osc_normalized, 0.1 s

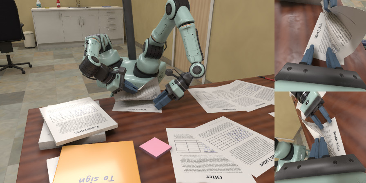R 322 244 87, -63 51 -59, 77 30 -56, 5. L 274 339 19, 36 -65 -67, -87 -49 0, 40. Camera 1157 664 472, -83 -40 -39, -43 90 0

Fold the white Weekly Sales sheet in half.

[0.041, 0.017, -0.023, 0.032, -0.099, -0.001, 1.00, 0.000, 0.000, 0.000, 0.000, 0.000, 0.000, 0.15]
